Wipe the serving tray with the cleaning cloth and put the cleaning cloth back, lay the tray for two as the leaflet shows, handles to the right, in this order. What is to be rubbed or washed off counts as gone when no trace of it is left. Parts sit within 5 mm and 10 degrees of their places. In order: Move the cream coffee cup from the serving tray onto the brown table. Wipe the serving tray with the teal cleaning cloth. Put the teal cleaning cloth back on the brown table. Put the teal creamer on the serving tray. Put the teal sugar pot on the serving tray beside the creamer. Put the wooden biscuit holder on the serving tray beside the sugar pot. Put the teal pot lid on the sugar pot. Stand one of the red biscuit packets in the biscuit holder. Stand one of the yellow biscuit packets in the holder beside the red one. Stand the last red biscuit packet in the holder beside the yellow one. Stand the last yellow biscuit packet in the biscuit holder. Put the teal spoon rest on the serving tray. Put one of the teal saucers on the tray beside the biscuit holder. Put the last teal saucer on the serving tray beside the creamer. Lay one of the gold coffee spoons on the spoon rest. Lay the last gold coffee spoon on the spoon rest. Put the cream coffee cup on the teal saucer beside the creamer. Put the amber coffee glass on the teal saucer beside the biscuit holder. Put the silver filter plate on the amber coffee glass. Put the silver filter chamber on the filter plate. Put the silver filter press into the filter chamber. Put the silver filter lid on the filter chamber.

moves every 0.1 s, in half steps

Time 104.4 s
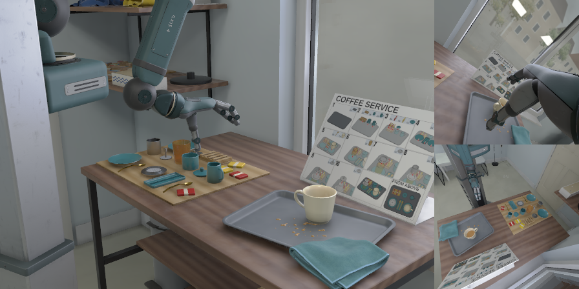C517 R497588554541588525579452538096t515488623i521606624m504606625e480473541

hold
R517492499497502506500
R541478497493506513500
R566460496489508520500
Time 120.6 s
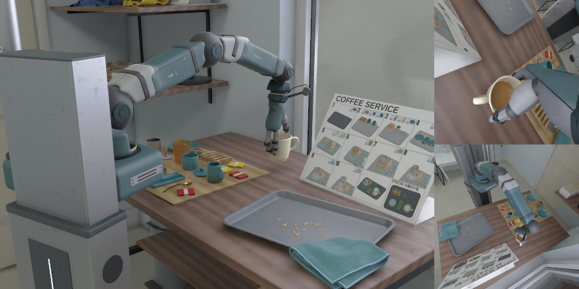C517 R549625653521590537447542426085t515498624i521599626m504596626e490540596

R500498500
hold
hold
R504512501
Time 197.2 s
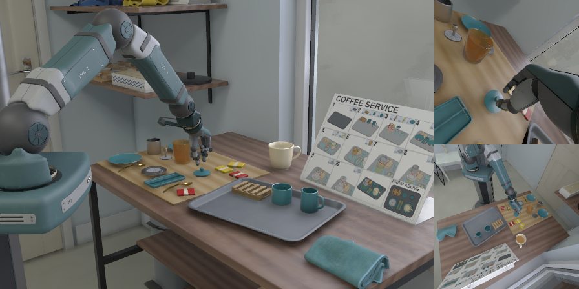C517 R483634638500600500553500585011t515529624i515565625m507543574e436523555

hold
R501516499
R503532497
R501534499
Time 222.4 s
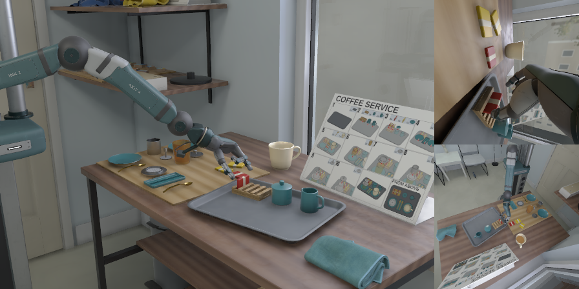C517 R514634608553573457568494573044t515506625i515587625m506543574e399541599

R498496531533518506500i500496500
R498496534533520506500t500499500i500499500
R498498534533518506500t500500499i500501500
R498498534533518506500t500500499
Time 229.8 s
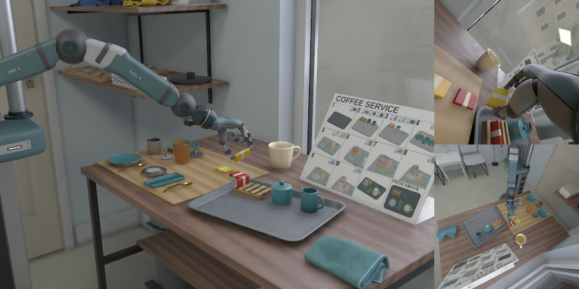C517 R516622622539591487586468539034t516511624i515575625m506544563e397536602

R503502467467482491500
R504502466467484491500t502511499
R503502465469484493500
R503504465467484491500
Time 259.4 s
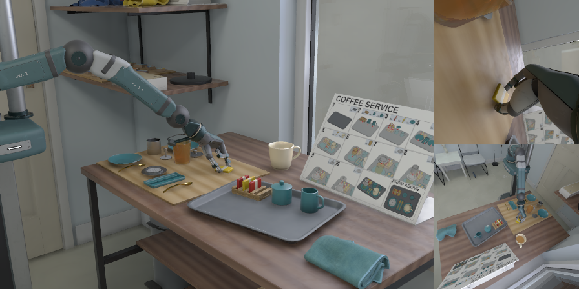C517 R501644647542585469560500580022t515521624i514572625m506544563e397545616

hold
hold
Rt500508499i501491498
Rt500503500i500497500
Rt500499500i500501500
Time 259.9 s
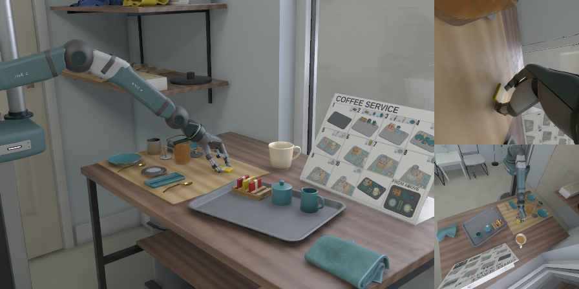C517 R501644647543585469559500581023t514520624i514572626m506544563e397545616

Rt500497500i500503500
Rt500495500i500505500
Rt501493500i501508500m500499505
Rt501493500i501508500m500498507
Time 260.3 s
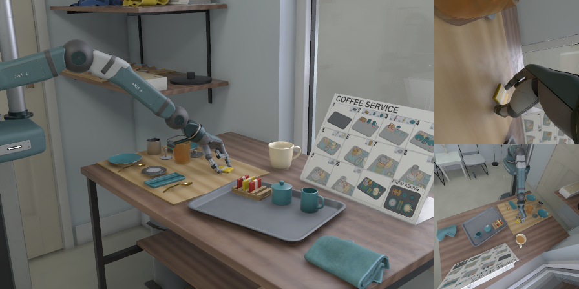C517 R501644647543585469559500581031t514515624i514578625m506544565e397545616

Rt502494500m500498508
R500500500i501504500m500500506
R500490500m500501504
R500480500t501500500m500501503
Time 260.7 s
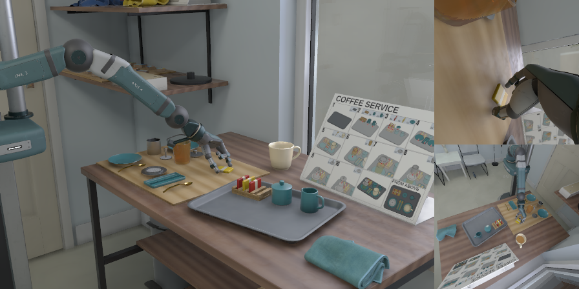C517 R501643647543585469559500581037t515511624i515583625m506543573e396544616

R499474499507506501500t500506500i500495500m500501501
R500476497513514504500t500509500i500493500m500500499
R504484496521522506500t500505500i500496500m500500499
R503492494524526509500t500497500i500503500m500500501
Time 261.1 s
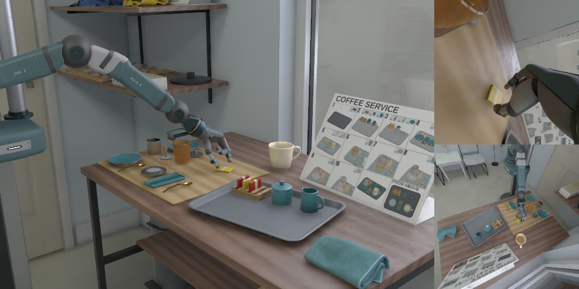C517 R501639646537589474568493573028t515517624i515577625m506543573e396541615

R501496496527528509500t500491500i500508500
R501496496527528509500
R501498496529528508500
R501498493527528506500
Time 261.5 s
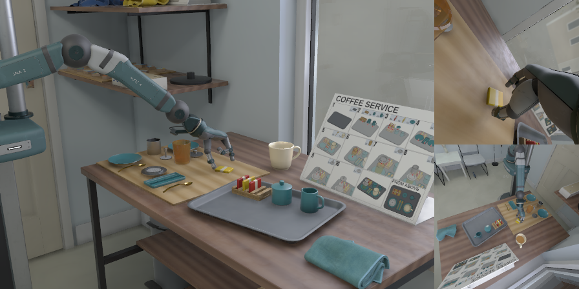C517 R501639646527595486582485555040t515509624i515585625m506544574e396541613

R501498493526528508500
R501498493527528509500
R500500494527528509500
R500500494527528506500
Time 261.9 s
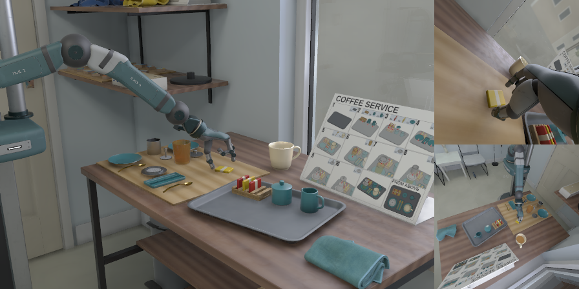C517 R500639645520598500592482534041t515509624i515585625m506544574e396541612

R500498494527528506500
R501498493527528506500
R501498493527528506500
R500500492527528509500
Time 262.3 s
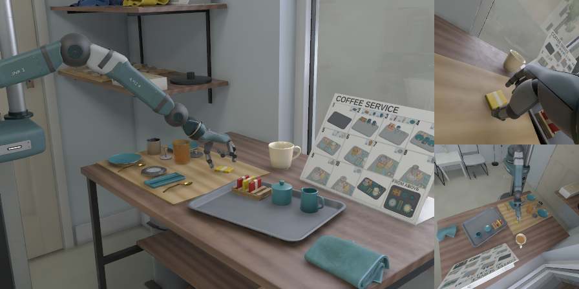C517 R501639645517598514597481514041t515509624i515585625m506544574e396540611

R498500493527528509500
R498500493527526506500
R498500493527526506500
R498502493529528508500
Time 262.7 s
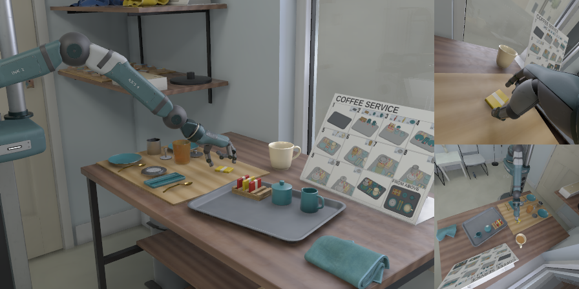C517 R500638644516593532598487489041t515509624i515585625m506544574e396539610

R500502494529528508500
R500500494527526506500
R498500493524524506500
R497500494523520505500
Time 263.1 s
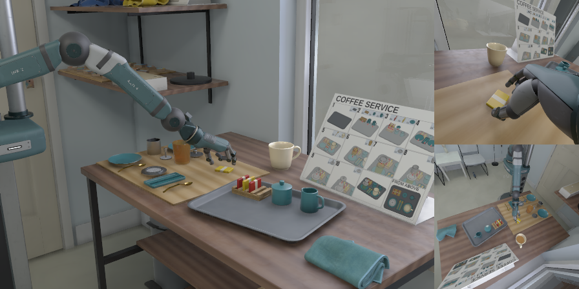C517 R500638643519587546595495469041t515509624i515585625m506544574e396539609

R498502496514514502500
R500500497507506501500
hold
hold
R500500500500500500500
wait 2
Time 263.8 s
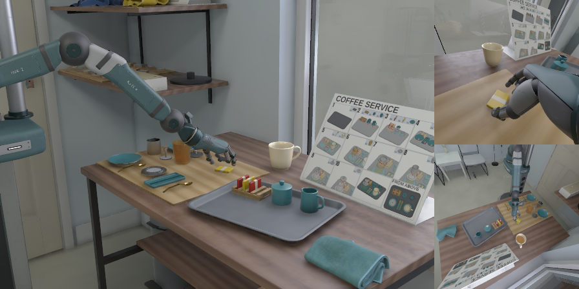C517 R500638643521584550593498464041t515509624i515585625m506544574e397539609

hold
R499510499507506498500
R499520499514510494500
R499530499514510494500
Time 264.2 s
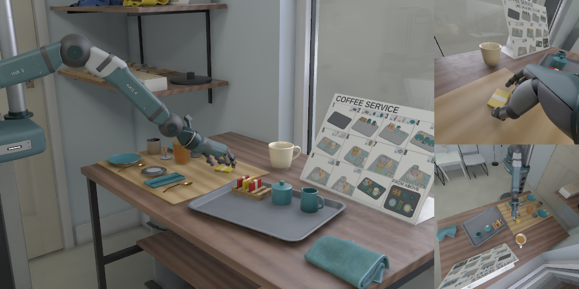C517 R500641643525581553592498460041t515509624i515585625m506544574e397540609

R499530499508506497500
R500520497
hold
hold
Rt498506500i500495500
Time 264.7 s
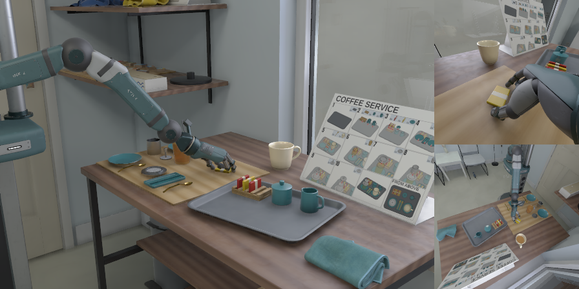C517 R500644643527579555591498458041t517508624i515585625m506544574e398543609

hold
Ri500495500
Rt498505500i500495500
Ri500495500
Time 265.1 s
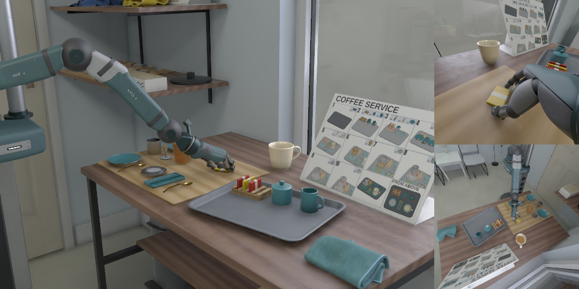C517 R500644644527579555591499458035t517511624i515579625m506544574e398543609

Ri500495500
Rt498503500i500498500
Rt498507499i500495499m500500498
Rt499511499i501491499m500500497
Rt499512499m500500497
Rt499513499i501490499m500500497
Rm500500497
Rm500500497
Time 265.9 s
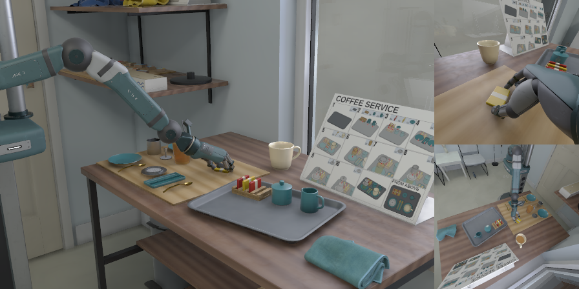C517 R500644643527579555591498458033t517512624i516576625m506544570e398543609

Ri501490498m500500497
hold
R501498499t498512499m500500497
R501472499
R500440497m500500497
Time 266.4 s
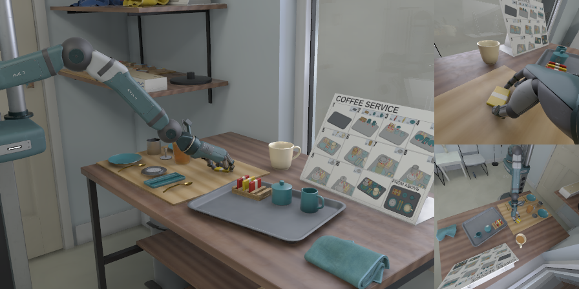C517 R500642643527579555591499458033t516512624i516576625m506544565e397542609

R503410491494496497500
R507402487488492495500t501513499m500501498
R513424480480486492500
R516454474474482492500
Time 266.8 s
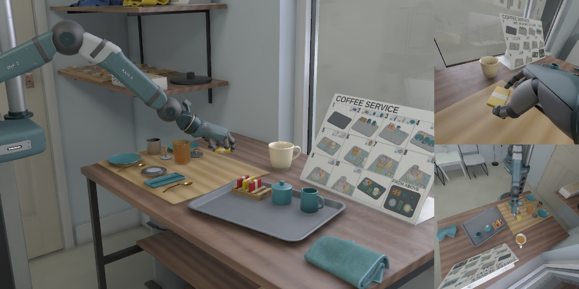C517 R502625640527582550593492463033t515513624i516577625m506545563e393530607

R519480471470480491500
R520492470467480491500t502512499i500489499
R519498468467480491500
R519498468469480490500
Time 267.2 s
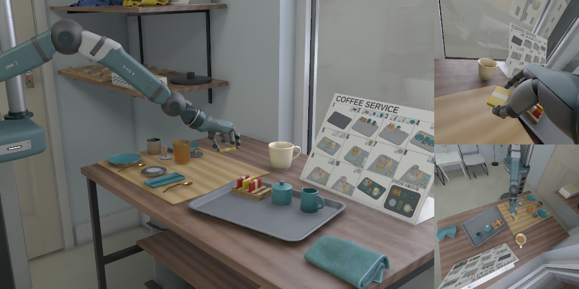C517 R506622634526590534596480481033t516513624i515577625m506545563e394530604

R517498470469480490500
R517498470469480493500
R519498468469480493500
R519500468467480491500
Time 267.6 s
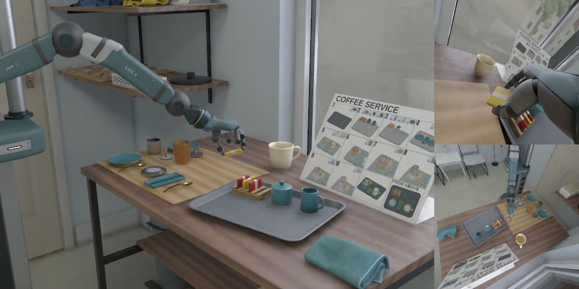C517 R509622627528595516596472500033t516513624i514577625m506545563e395532602

R517500470467480491500
R517500470469480493500
R517500470469482493500
R517500470469482493500
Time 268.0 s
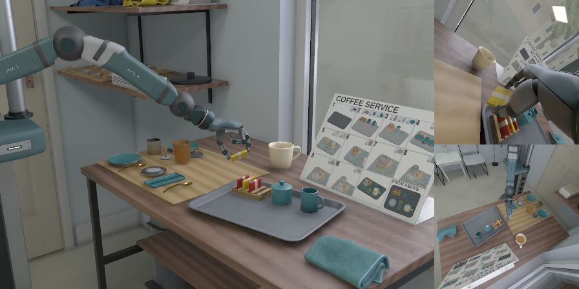C517 R513622620532595498593469521033t516513624i514577625m506545563e396535600

R517500470467482491500
R517500470467480491500
R517500470469482493500
R516502468467482494500
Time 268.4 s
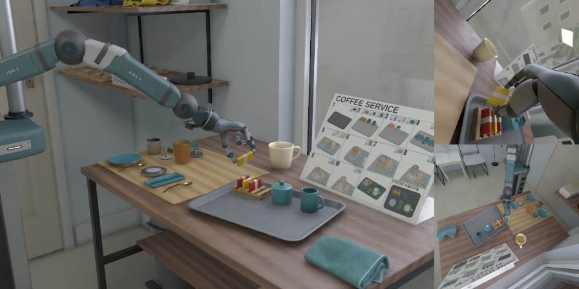C517 R517622613538590482587471540033t516513624i514577625m506545563e398537599

R516502468467482494500
R516500468466482493500
R516500468466482493500
R516502468467482494500
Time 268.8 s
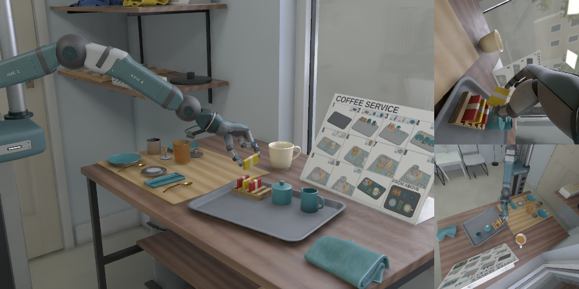C517 R521622606546582466579480558033t516513624i514577625m506545563e399540597

R517502470466482496500
R517504470466482496500
R516512468467482494500
R514522467467484494500
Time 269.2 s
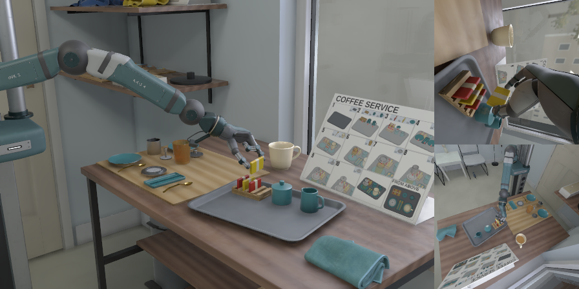C517 R525623599554571454570493571033t516513624i514577625m506545563e400544595

R513542471472486495500
R511556480479490496500
R505548488489494498500
R501524496
